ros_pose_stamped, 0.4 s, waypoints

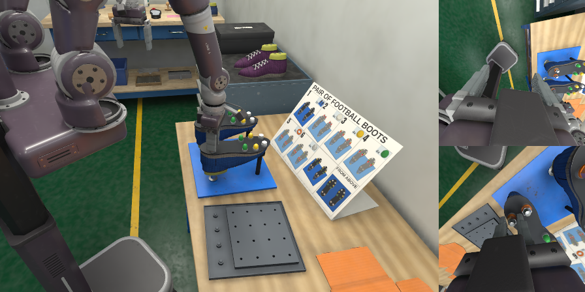R 358 -263 185, 0 0 -100, 87 49 0, 24. L 370 138 391, 0 0 -100, 57 -82 0, 94. Base. Camera -140 -749 724, 58 53 -62, 69 -72 3
right_pose: {position: {x: 0.3580, y: -0.2627, z: 0.1847}, orientation: {x: -0.507, y: -0.862, z: -0.001, w: 0.000}}
right_gripper: {position: 0.0237}
left_pose: {position: {x: 0.3704, y: 0.1380, z: 0.3906}, orientation: {x: 0.954, y: 0.300, z: 0.000, w: 0.000}}
left_gripper: {position: 0.0940}
base: {forward: 0.0000, left: 0.0000, turn_left: 0.000}

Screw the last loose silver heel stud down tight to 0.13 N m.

right_pose: {position: {x: 0.3578, y: -0.2630, z: 0.1846}, orientation: {x: -0.511, y: -0.860, z: -0.001, w: 0.001}}
right_gripper: {position: 0.0000}
left_pose: {position: {x: 0.3703, y: 0.1380, z: 0.3906}, orientation: {x: 0.954, y: 0.300, z: 0.000, w: 0.001}}
base: {forward: 0.0001, left: 0.0000, turn_left: 0.000}
